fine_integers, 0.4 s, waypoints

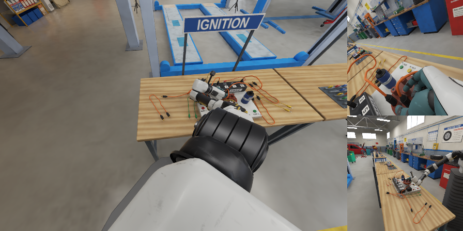R 122 -768 151, -19 -87 -45, -96 26 -11, 18, tips 15 24 124, 14 71 125, 7 44 74, -10 40 66, -22 39 60. Base. Head -52 55. Camera 34 -64 736, 35 -45 -82, -79 -61 0
12157,-76781,15107,12562,-17710,8976,1826,1468,2443,12409,1436,7149,12538,658,4390,7378,-999,4039,6615,-2168,3871,5968,0,0,0,-9127,9612

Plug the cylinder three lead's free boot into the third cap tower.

12384,-75763,16914,12557,-17710,8994,1786,1432,2353,12495,1433,6969,12523,649,4352,7341,-1001,4049,6634,-2148,3864,5967,2,-1,0,-9124,9612
